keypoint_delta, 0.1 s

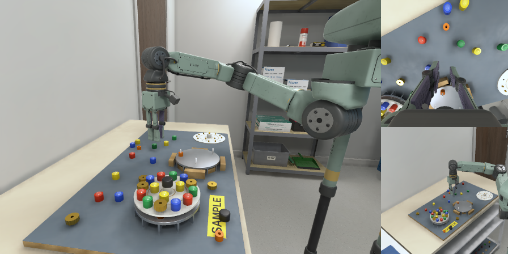R -108 221 649, 0 100 0, 51 0 86, 24. Base. Camera 315, 1 28 96, 100 -2 0

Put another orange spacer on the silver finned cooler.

R456510528498500502498500502 B500500500
